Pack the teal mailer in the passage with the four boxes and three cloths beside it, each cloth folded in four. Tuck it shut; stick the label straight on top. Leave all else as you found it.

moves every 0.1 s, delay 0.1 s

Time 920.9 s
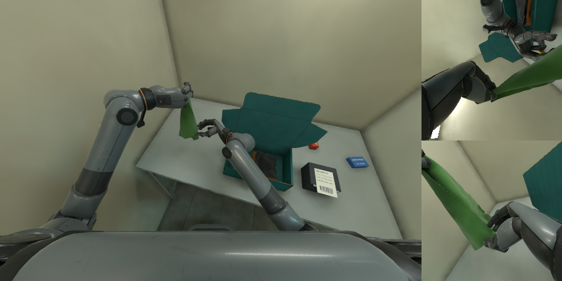C555 R488627357408538507508500600026t517526624i525568624m506568624r487540567e569622248 L477581363528526593404501529000t514460624i524448625m506450625r487452621e408610258 E500554

hold
hold
hold
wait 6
R503499500t500499499
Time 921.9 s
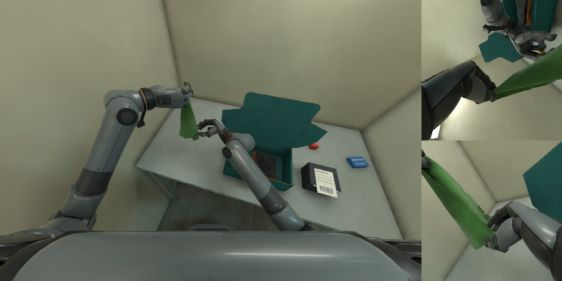C555 R488627357408538507508500600026t517526624i525568624m506568624r487540567e569622248 L477581363528526593404501529000t514460624i524448625m506450625r487452621e408610258 E500554

R505498499t500498499i500501500m500501500
R506497499t500498500
R506497499i500502500m500502500
R507497499
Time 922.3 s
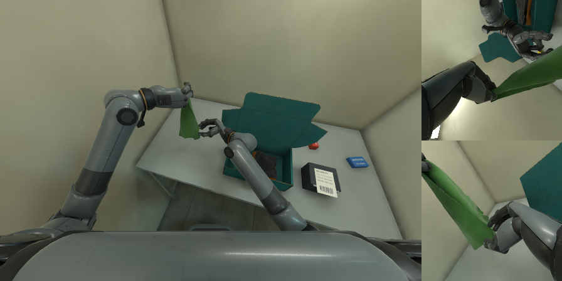C555 R490626357408538507508500600029t517524623i526569624m506569624r487540567e570622248 L477581363528526593404501529000t514460624i524448625m506450625r487452621e408610258 E500554

R507497498t500499500
R506497498i500501500
R506498499t500498500i500501500m500501500
R506498499t500499500i500501500
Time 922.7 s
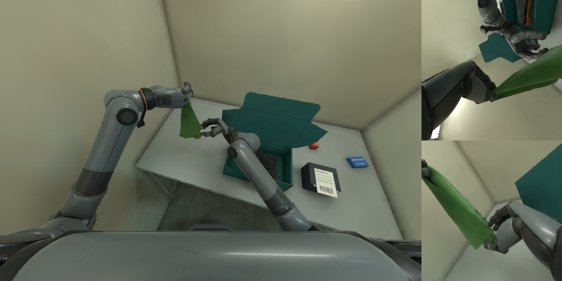C555 R492625356408538507508500600031t517523623i526571624m506570624r487540567e572621247 L477581363528526593404501529000t514460624i524448625m506450625r487452621e408610258 E500554

R506498499t500499500i500502500m500502500
R506497499t500499500i500501500
R506497499t500498500i500502500m500502500
R506498498i500501500
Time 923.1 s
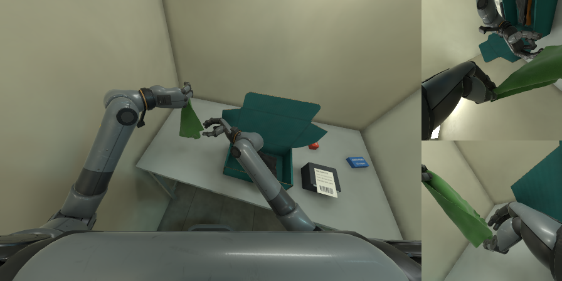C555 R495624356408538507508500600034t517522623i526572624m506572624r487540567e574621247 L477581363528526593404501529000t514460624i524448625m506450625r487452621e408610258 E500554

R506498498
hold
R501499500
hold
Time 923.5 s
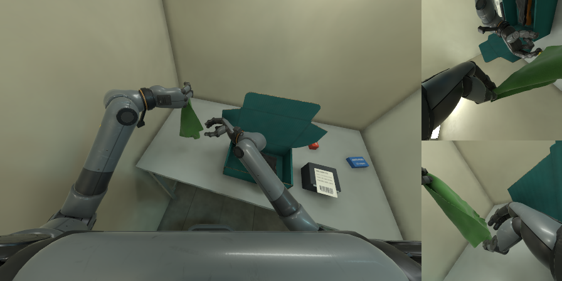C555 R497623355408538507508501600036t517520623i526573624m506573624r487540567e576621246 L477581363528526593404501529000t514460624i524448625m506450625r487452621e408610258 E500554

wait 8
R498499503t500501500i500499500m500499500
R496499506t500504500r500500499
R495499508t500501500m500498500
R495500507t500504500i500498500
